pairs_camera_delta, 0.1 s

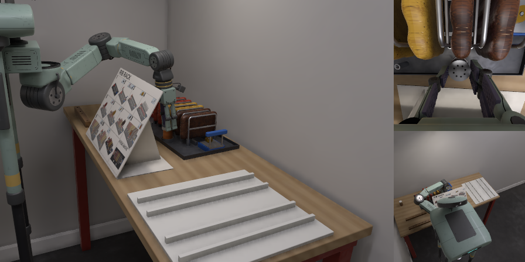R -112 -29 1372, 6 92 39, 53 30 -79, 43. Base. Camera 505, 5 -94 -34

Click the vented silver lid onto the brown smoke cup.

position x=+0 y=+6 z=+2 grip=-9
